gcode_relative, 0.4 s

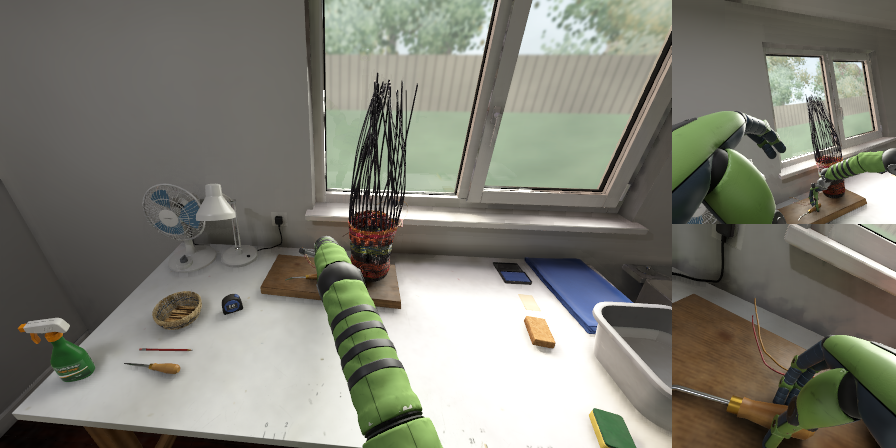R 824 -630 55, 11 9 -99, 67 -74 0, 28, tips 15 22 148, 22 62 141, 6 68 141. L 666 150 559, -15 -72 -68, -42 67 -61, 118, tips 15 27 141, 23 -110 144, 6 -110 144. Head -40 29. Camera 43 -58 839, 67 -56 -49, -64 -77 0

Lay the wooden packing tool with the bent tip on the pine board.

T1 G91 G1 X0.2 Y-0.4 Z38.6 A0.0 B0.0 C0.0 S57.3
T1 M100 (thumb) -0.5 -22.3 -2.7
T1 M100 (index) 0.6 11.3 3.0
T1 M100 (middle) 0.0 4.6 1.5
T2 G91 G1 X0.9 Y-1.1 Z-0.3
